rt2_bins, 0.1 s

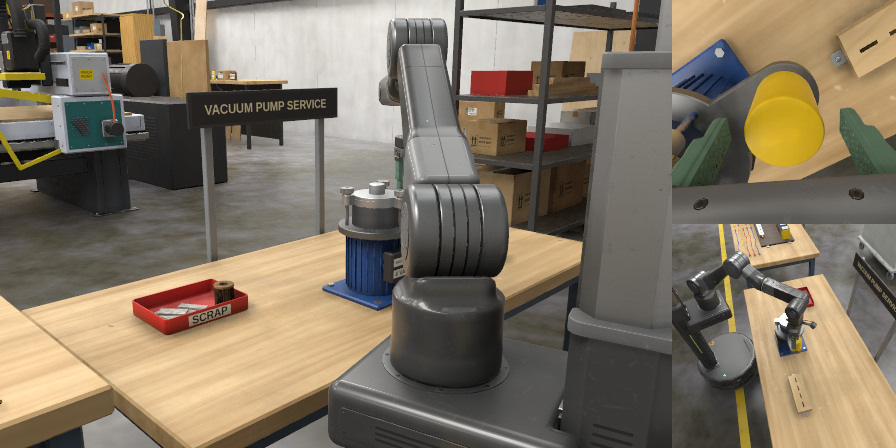R 385 -650 233, 0 0 -100, -66 -75 0, 84. Base. Camera -197 708 514, 50 -83 -25, -86 -51 0

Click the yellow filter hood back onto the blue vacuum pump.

0 128 129 137 128 128 128 23 128 128 128
